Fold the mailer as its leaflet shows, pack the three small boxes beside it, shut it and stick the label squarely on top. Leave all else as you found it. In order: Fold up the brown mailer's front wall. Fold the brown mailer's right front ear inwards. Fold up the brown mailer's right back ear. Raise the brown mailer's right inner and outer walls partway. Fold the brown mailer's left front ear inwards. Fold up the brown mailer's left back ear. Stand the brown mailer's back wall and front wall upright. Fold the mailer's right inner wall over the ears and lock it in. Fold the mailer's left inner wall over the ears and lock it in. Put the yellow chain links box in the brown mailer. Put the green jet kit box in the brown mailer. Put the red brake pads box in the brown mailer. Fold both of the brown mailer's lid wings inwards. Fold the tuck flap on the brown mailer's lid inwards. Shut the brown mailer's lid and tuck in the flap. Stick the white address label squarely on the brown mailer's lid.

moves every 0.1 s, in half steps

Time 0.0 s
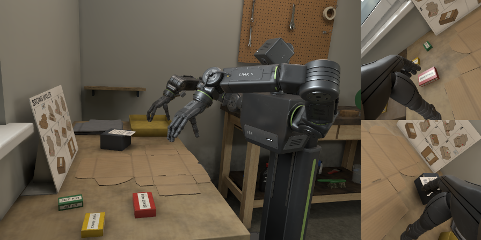C513 R477570567500600500412500452080t513490603i518589604m503590605r489590602l476588586e537532643 L505558453500600500588500548081t513510603i518411604m503410605r489410602l476412586e593508428

R503498499 L503498499
R503494499 L503496499
R504486500e498488499 L503486499e498488499
R503472502e500474500 L503472499e498474499
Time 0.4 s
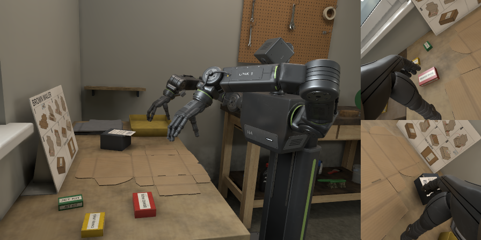C513 R477569567500600500412500452080t513490603i518589604m503590605r489590602l476588586e537532643 L505557453500600500588500548081t513510603i518411604m503410605r489410602l476412586e593508428

R503454502e500456500 L503454499e498456499
R504440500e498442499 L503440499e500444500
R503426499e499434497 L503426499e501436503
R503428499e499434497 L503428499e501438503
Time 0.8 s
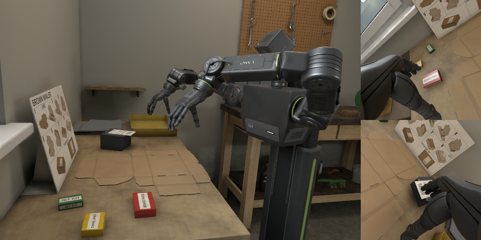C513 R477560567500600500412500452080t513490603i518589604m503590605r489590602l476588586e537524643 L505548453500600500588500548081t513510603i518411604m503410605r489410602l476412586e593500428

R503436499e498440499 L503436499e499442502
R504440500e500442500 L503440499e498444499
R504438500e500440500 L503438499e498442499
R504436500e500438500 L503438499e500440500
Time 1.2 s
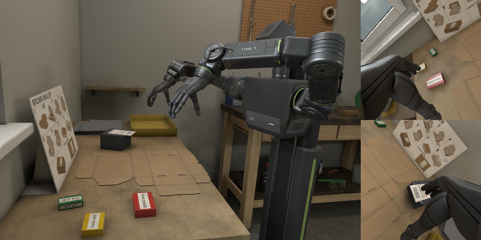C513 R477551567500600500412500452080t513490603i518589604m503590605r489590602l476588586e537515643 L505538453500600500588500548081t513510603i518411604m503410605r489410602l476412586e593491428

R503436499e498440499 L503438499e500440500
R502440501e498440499 L503440499e500442500
R502442501e498442499 L503442499e498444499
R503442502e500442500 L503442499e498442499
